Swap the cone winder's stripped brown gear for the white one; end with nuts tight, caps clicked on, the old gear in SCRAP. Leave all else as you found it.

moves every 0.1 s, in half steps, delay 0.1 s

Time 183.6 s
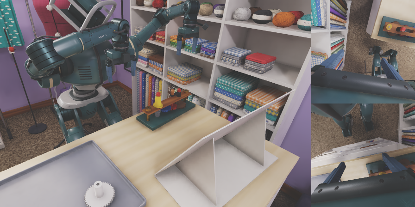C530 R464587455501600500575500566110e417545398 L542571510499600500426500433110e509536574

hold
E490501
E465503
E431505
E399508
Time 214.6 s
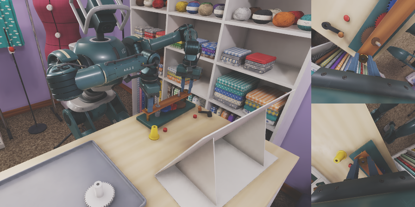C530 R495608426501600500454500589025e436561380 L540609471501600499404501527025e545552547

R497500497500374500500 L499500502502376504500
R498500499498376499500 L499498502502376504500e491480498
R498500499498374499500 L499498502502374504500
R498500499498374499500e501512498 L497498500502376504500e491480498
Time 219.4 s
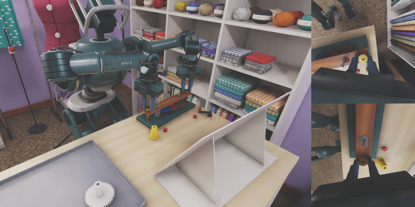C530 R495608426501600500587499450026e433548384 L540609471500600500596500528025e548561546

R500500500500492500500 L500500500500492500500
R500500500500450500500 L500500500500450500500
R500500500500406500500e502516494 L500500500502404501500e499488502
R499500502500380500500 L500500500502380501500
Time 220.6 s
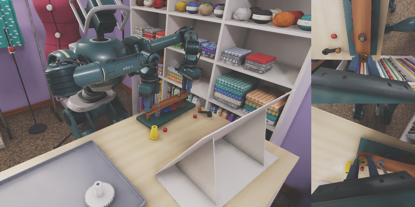C530 R495608426501600500519499598025e435558381 L540609471500600500442500581025e546554547

R497500500499374502500e503514497 L500500503503374503500e494480498
R497500500498374499500 L500500503505376504500
R498500499498374499500 L499500502505376504500
R497500497497376500500e503514497 L499500502503376505500e491482498
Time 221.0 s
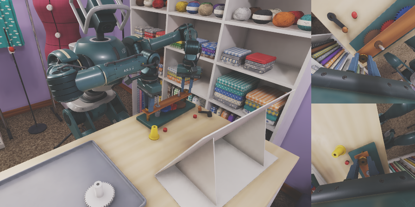C530 R495608426501600501435500576025e436562380 L540609471500600499400501505025e545551547

R498500499498376499500 L499500502502374504500
R498500499498376499500 L499500502502374504500
R498500499498374499500e503512500 L497500500502376504500e491480498
R498500499498376499500 L497500500502376504500
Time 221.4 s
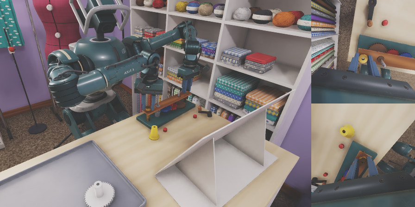C530 R495608426500600501400500496025e437565380 L541609471501600500434500425025e543548547

R498500499498376499500 L497500500502376504500e490476497
R500500497500374497500 L497500500502376504500
R501500498500374497500 L497500500502376504500e487476497
R501500498500376497500e503512500 L496500499502376504500
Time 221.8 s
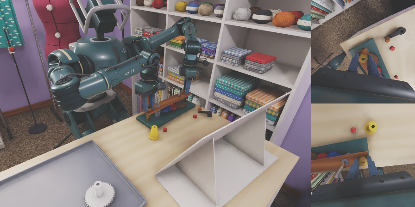C530 R495608426500600500441500419025e438568380 L541609471500600500517500401025e541543546

R500500500500382497500 L497500497502380504500
R500500500500412497500 L497500497502412504500
R500500500501456498515 L497500497500456503515
R500500500500526500500 L497500497500526500500
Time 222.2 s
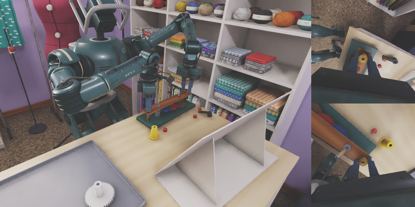C530 R495608426501600500516500401025e439571380 L541609471500600500582500443025e538538546

R500500500500588500500e496486499 L498500499500588500500e509518502
R502500501500618500500 L502500501498620499500
R500498500500626500500 L502500501498626499500
R500498500500626500500e494484501 L500500500498624499500e512522502
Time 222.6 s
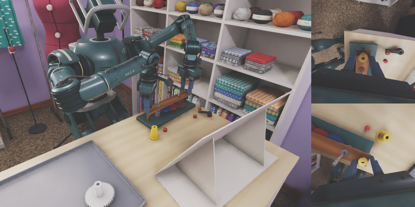C530 R495608426501600500471500404040e438569380 L540609471500600500549500413040e540541546

R500500500500624500500 L500500500498624499500
R500500500500624500500 L500500500498624499500
R500502500500624500500e494486501 L502500501498624499500e509520502
R500500500501624498500 L500500500498624499500
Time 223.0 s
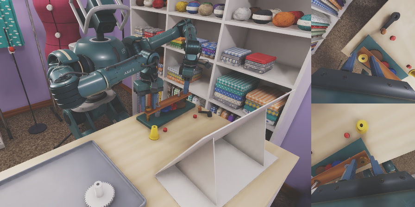C530 R495608426501600500407501463040e437566380 L540609471499600500462500407040e543546547

R498498499500626500500 L500500500497626497500e507516501
R500500500502626501500 L500500500497626497500
R500500500502624501500e496482502 L500500500498624499500e507516501
R500500500500624500500 L500500500498624499500
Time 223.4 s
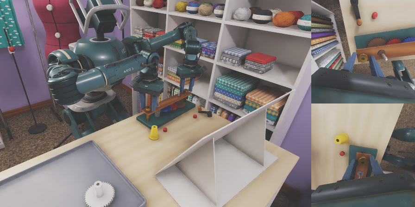C530 R495608426501600500414501550040e437563380 L540608471500600500404500472040e544550547

R500500500500624500500 L500500500498624499500e506514499
R500500500500624500500 L500500500497624497500
R500500500501624498500e493478502 L500500500497624497500e503512500
R500500500501626498500 L499502502498624499500
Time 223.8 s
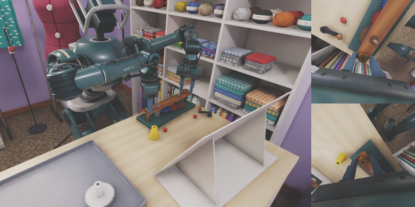C530 R495608426501600500485500599040e436559381 L540608471500600500418500557040e545553547

R500500500502626501500 L500500500498626499500
R501500498502626501500e496478505 L502500501498626499500e504514498
R500500500500624500500 L502500501497624497500
R499498502500624500500 L500500500497624497500e503510500
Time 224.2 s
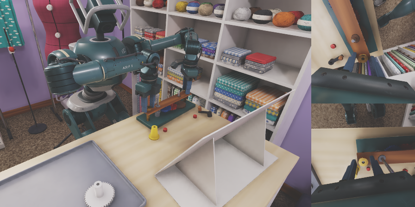C530 R495608426501600500568500573040e435555381 L540609471499600500494500600040e546557547

R500500500500624500500 L500500500498626499500
R501500498501624498500e494476508 L500500500498624499500e503510497
R500500500501618498500 L500500500498618499500
R500500500500588500500 L500500500498588499500
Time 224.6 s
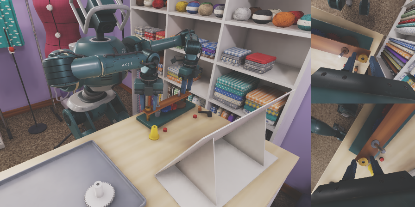C530 R495608426501600500600499493040e434550383 L540609471499600500574500567040e547559546

R500500500502552501500 L500502500498552499500
R500500500500522500500 L500500500500522500500
L500500500500506500500
R500500500500500500500
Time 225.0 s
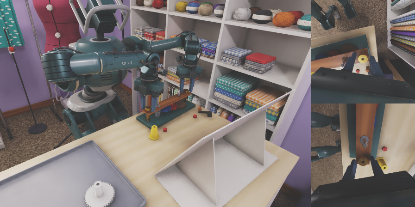C530 R495608426501600500587499450040e433548384 L540609471500600500596500528040e548561546

hold
R500500500500500500460 L500500500500500500460
hold
hold
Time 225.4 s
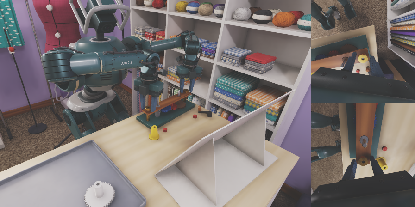C530 R495608426501600500587499450039e433548384 L540609471500600500596500528038e548561546

hold
hold
hold
R500500500500492500500 L500500500500492500500
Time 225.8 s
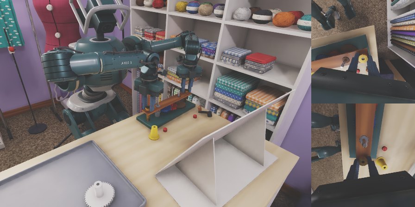C530 R495608426501600500586499450025e433548384 L540609471500600500596500528025e548561546

R500500500500450500500e501506498 L500500500500450500500e497488503
R500500500500404500500 L500500500502404501500
R499500502500380500500 L500500500502380501500
R499500502500376500500e504522493 L500500500503376503500e496486502
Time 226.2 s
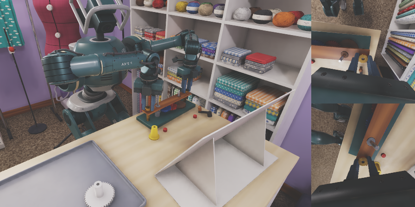C530 R495608426501600500600499493025e434550383 L540609471500600500574500567025e547559547

R499500502500376500500 L500500500503376503500
R499500502500374500500 L500500500503374503500
R497500500500374500500e502520494 L502500501502374501500e496484502
R497500500498376499500 L502500501502376501500
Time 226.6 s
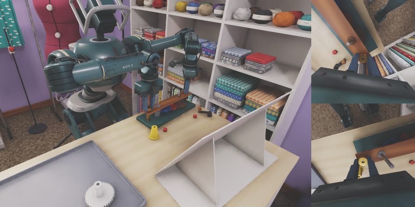C530 R495608426501600500568499574025e435555381 L540609471500600500493500600025e547557547

R497500500498376499500 L502500501503376503500
R497500500500376500500e504518495 L502500501503376503500e494484501
R497500500500376500500 L502500501503376503500
R497500500500374500500 L500500503503374503500e493480499
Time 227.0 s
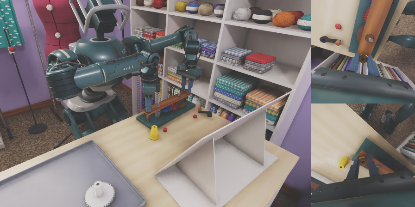C530 R495608426501600500485500599025e436559381 L540609471500600499418500558025e546554547

R497500500499374502500 L500500503505374504500
R498500499498376499500e503514497 L499500502505374504500e493480496
R498500499498376499500 L499500502503376505500
R498500499498374499500 L499500502502376504500
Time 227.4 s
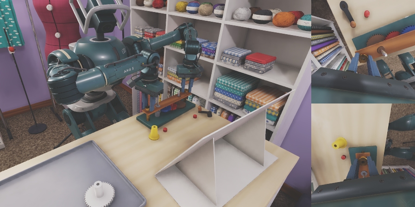C530 R495608426501600501414501550025e436563380 L541609471501600500404501472025e544550547

R498500499498374499500e503514500 L499500502502374504500e490480500
R498500499498376499500 L497498500502376504500
R498500499498376499500 L497498500502376504500
R498500499498374499500e501512498 L497498500502376504500e491478498
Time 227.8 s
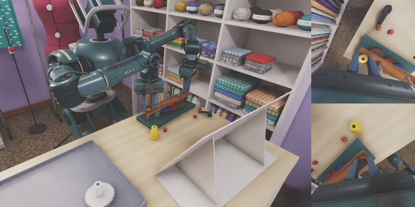C530 R495608426500600501407500464025e437566380 L541608471500600500462500407025e542546547

R498500499500376497500 L497498500502374504500
R500500500500376497500 L497498500502376504500e487474497
R500500500500374497500 L496500499502376504500
R500500500500382497500e503512500 L497500497503382503500
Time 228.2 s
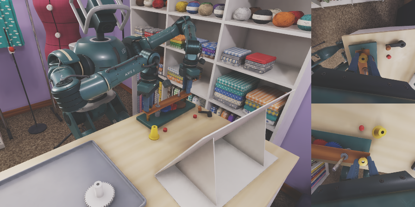C530 R495608426500600500471500404025e438569380 L541608471500600500549500413025e540542546

R500500500500412497500 L497500497503412503500
R500500500501456498515 L497498497500456503515
R500500500500526500500 L497500497499526502500
R500500500500588500500e497486500 L498500499500588500500e509520502
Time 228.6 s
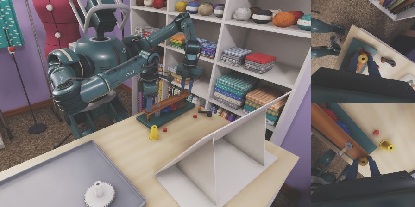C530 R495608426501600500519500402035e439571380 L540608471500600500584500446031e538538545

R502500501500618500500 L502500501498618499500
R500500500500626500500 L502500501498626499500e512524505
R500498500500624500500 L500500500498626499500
R498500499502624501500 L500500500498624499500e510520503
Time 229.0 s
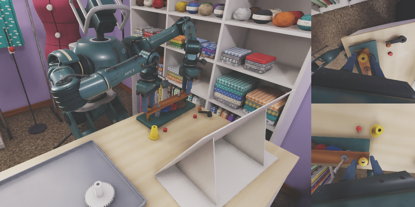C530 R495608426501600500440500420040e438568380 L540608471500600500517500401040e541542546

R500500500502624501500 L500500500498624499500
R500500500500626500500e494480501 L500500500497624497500e509520502
R500500500500624500500 L500500500498624499500
R500500500500624500500 L500500500498624499500e507518501
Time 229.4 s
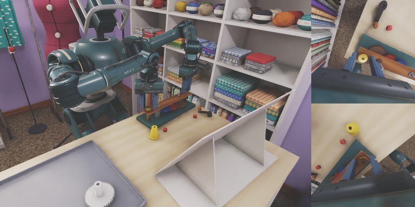C530 R495608426501600500400501497040e437566380 L540608471500600500434500425040e543547547

R500500500500624500500 L500500500498624499500
R500500500500626500500e496480502 L502500501497626497500e506516502
R500500500502624501500 L502500501497624497500
R500500500503624500500 L500500500498624499500e506514499
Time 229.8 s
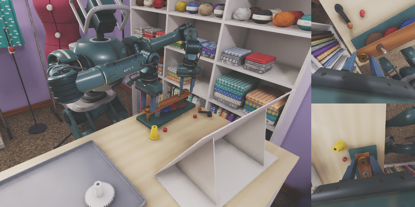C530 R495608426501600500435501576040e436562380 L541608471500600500400500505040e544551547

R501500498500624500500 L500502500498624499500
R500500500500624500500e495478503 L500500500498624499500e504512498
R500500500500626500500 L499500502498624499500
R498500499502624501500 L500500500497624497500
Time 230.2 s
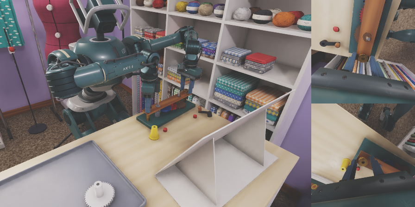C530 R495608426501600500518500598040e435558381 L540608471499600500442499581040e546554547

R500500500502624501500e493478505 L500500500497624497500e504514501
R500500500500624500500 L500500500498624499500
R500498500500624500500 L500500500498626499500e503510497
R500500500500624500500 L500500500498626499500
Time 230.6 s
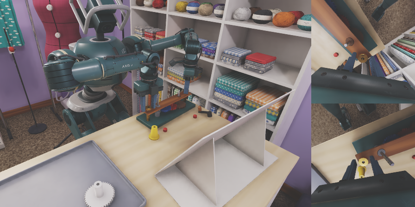C530 R495608426501600500588499547040e434554382 L540608471499600501527500596040e547557547

R500500500500624500500e494476508 L500500500497624497500e504508498
R500500500500620500500 L500500500497618497500
R500500500501588498500 L500500500498588499500
R500500500500552500500 L500502500500552500500
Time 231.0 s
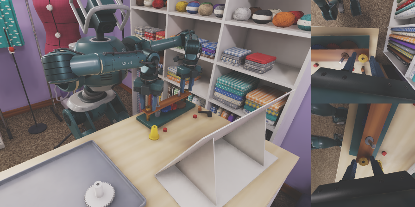C530 R495608426501600500593499464040e433549383 L540608471500600500590500543040e547560547

R500500500500522500500 L500500500500522500500
hold
R500500500500500500500
L500500500500500500500
hold
R500500500500500500460 L500500500500500500460
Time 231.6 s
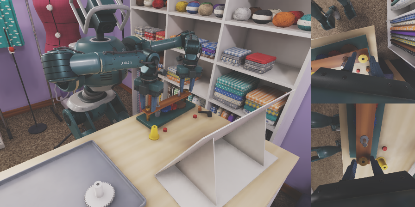C530 R495608426501600500587499450040e433548383 L540608471500600500596500528040e548561546

hold
hold
hold
hold
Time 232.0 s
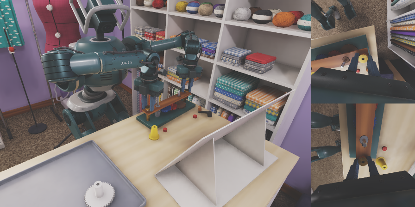C530 R495608426501600500587499450026e433548383 L540608471500600500596500528025e548561546

hold
R500500500500492500500 L500500500500492500500
R500500500500450500500e500506497 L500500500500450500500e499492502
R500500500500404500500 L500500500502404501500
R499500502500380500500 L500500500502380501500e496486502
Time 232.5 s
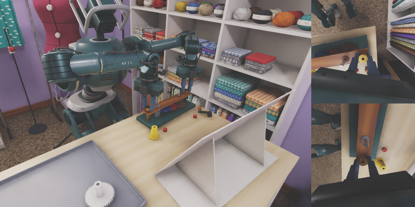C530 R495608426501600500593499462025e433549383 L540608471500600500591500541025e548560546

R499500502500376500500 L500500500503376503500
R499500502500376500500e502520494 L500500500503376503500e497484500
R499500502500376500500 L502500501503376503500
R497500500500376500500 L502500501502376501500e494482501
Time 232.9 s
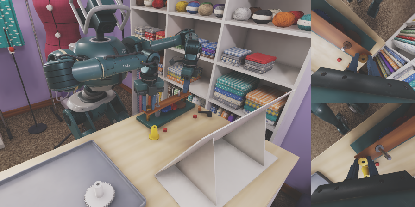C530 R495608426501600500588499547025e434554382 L540608471500600500527500596025e547558547

R497500500500374500500 L502500501503374503500
R497500500498374499500e499516494 L502500501503374503500
R497500500498376499500 L502500501503376503500
R497500500500376500500 L502500501503376503500e494482501
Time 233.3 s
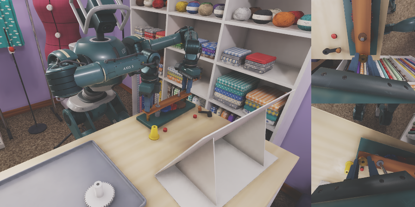C530 R495608426501600500518500598025e436558381 L540608471500600500442500581025e546555547

R497500500500376500500 L500500503503376503500
R497500500500374500500 L500500503505374504500
R496500499499376502500e501514498 L500500503505374504500e493482496
R497500497498376499500 L499500502503374505500
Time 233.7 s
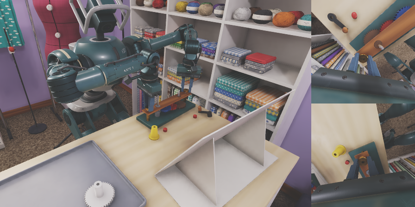C530 R495608426501600501435500576025e436562380 L540608471501600499400501505025e545552547

R498500499498376499500 L499500502502376504500e492480501
R498498499498376499500 L499500502502376504500
R498498499498374499500 L499500502502376504500e490478500
R498498499498376499500e503510500 L497500500502376504500
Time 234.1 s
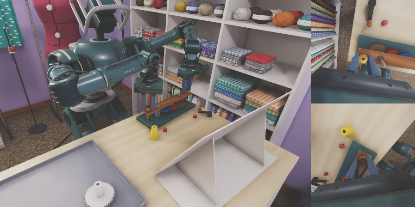C530 R495608426501600501400501496025e437566380 L541608471501600500434500425025e543547547

R500498497498376499500 L497500500502374504500
R500500500498374499500 L497500500502374504500
R500500500498374499500e503512500 L497500500502376504500e488478498
R500500500498376499500 L497500500503376503500
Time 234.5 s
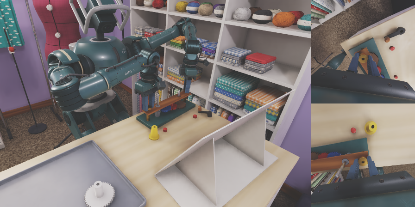C530 R495607426500600500441500420025e438569380 L541608471500600500518500402025e541543546

R500500500500382500500 L497500497502382501500
R500500500500412500500 L497500497502412501500e490480497
R500500500500448500500 L497500497499450502500
R500496500501478498500 L497498497499478502500
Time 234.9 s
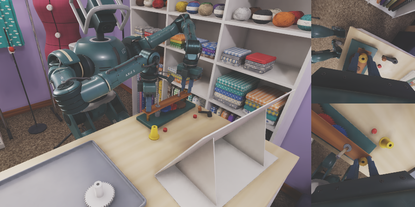C530 R495608426500600500516500401025e439571380 L541608471500600501583501444025e539538545

R500496500 L497496497
R500496500
R500498500500500500500 L497496497
hold
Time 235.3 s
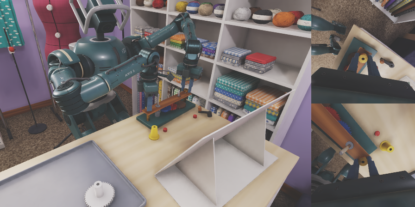C530 R495607426501600500526500403025e439571380 L541608471499600501588501453025e538538545

hold
R500484500e496472502 L497484497
R498472499e489454501 L498472496
R490470490500502500500 L502470488
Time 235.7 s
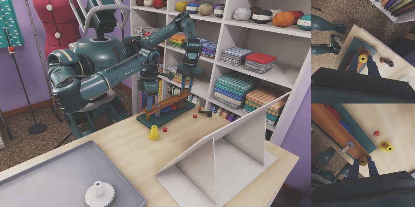C530 R495605426501600500526500403025e439569380 L541606471499600501588501453025e538537546

R482484478500506500500 L509482479
R469514459500510500500 L523500454
R457546449500512500500 L535514430
R457574449500514500500 L540526414e504514410
